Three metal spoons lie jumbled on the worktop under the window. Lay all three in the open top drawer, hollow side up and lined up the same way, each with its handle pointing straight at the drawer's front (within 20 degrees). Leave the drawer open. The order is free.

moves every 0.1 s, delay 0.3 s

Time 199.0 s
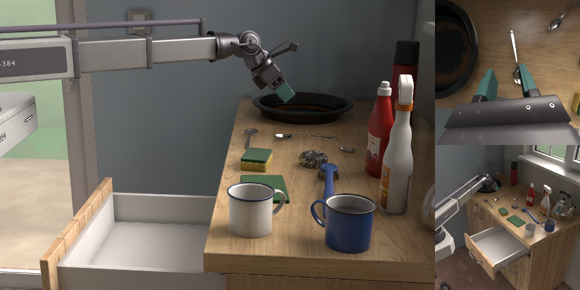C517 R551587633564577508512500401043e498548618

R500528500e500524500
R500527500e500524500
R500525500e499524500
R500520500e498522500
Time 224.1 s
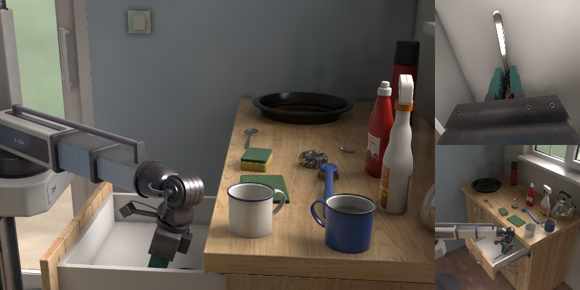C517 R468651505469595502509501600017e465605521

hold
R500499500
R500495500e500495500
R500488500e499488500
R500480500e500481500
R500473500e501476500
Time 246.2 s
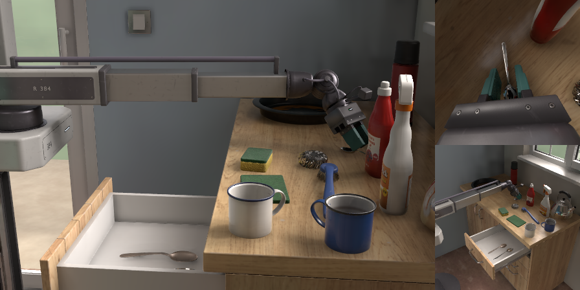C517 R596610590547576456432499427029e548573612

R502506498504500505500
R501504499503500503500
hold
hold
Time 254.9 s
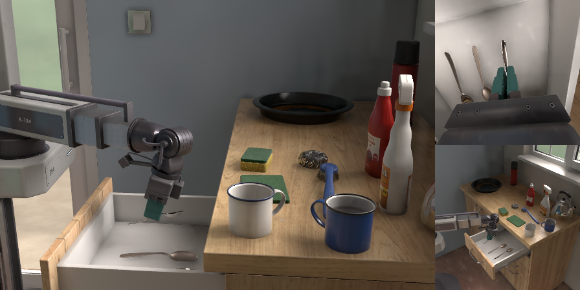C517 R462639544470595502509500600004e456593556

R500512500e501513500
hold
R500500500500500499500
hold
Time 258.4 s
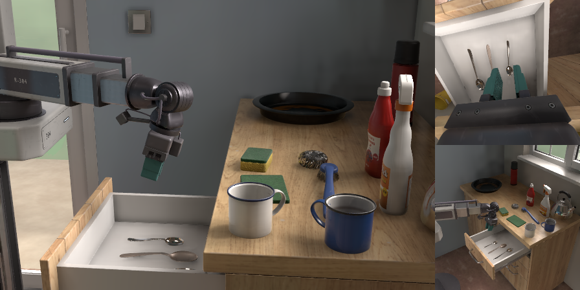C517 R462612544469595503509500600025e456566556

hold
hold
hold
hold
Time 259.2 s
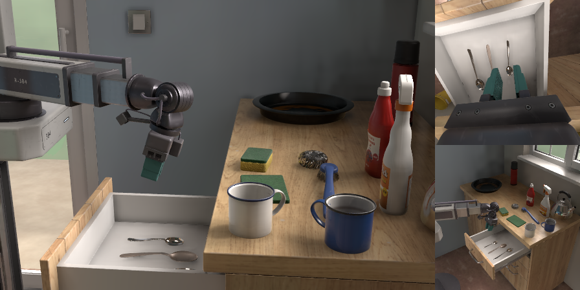C517 R462612544469595502509500600025e456566556

done
